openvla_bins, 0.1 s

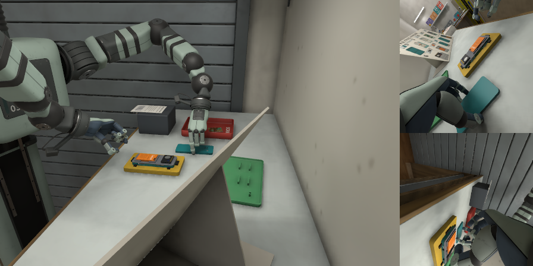R -207 40 691, 75 64 16, 14 -39 91, 28, tips 13 11 90, 13 67 92, 5 37 62, -8 34 55. L -16 43 794, 0 91 40, 11 -40 91, 31, tips 13 -9 105, 13 -69 105, 6 -36 62, -8 -34 55. Base. Camera 376, 1 -91 -41

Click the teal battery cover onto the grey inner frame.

128 128 128 128 128 128 90 128 128 128 128 128 128 128 128 128 128 128 128 128 128 128 128 128 128 53 128 124 128 128 132 128 128 128 126 128 128 126 128 128 128
